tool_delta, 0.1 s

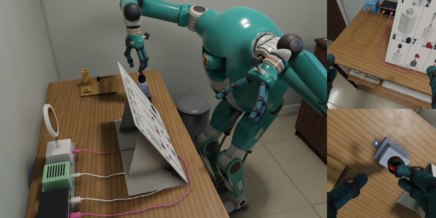R -132 577 1239, 0 100 -1, 76 -1 -65, 42, tips 0 -29 145, 12 29 147, -12 32 149. L 203 486 759, -68 61 -41, -50 3 87, 126, tips 0 75 145, 12 -74 147, -12 -74 147. Base. Camera 1542, -1 55 84, 100 2 0

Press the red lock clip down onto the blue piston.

R501501490501500500499t500499500i500497500m500500499 L500500500
